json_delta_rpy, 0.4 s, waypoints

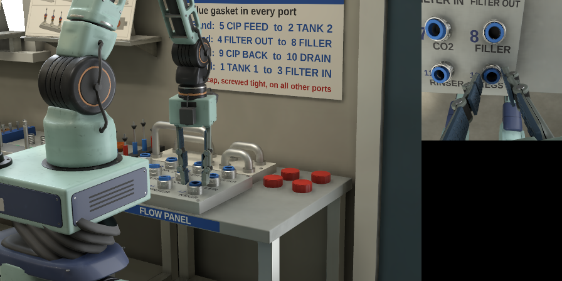R 366 -18 73, 0 0 -100, 31 -95 0, 36. Base. Camera -889 -911 527, 81 54 -24, 55 -83 -2

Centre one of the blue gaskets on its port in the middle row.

{"arm": {"position": {"x": 11.8, "y": 27.6, "z": 29.7}}}
